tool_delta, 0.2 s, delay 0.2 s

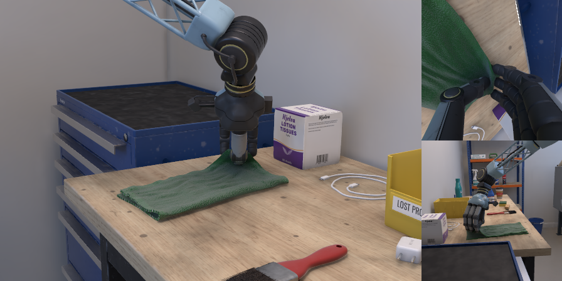R 62 326 1169, 2 87 50, 3 -50 87, 5, tips 0 -15 176, 30 9 178, 0 13 179, -30 9 178. Camera 1279, 0 25 97, 100 0 0

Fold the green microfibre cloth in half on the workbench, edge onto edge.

R500510498500500500532t500480500i500521500m500520499r500517500
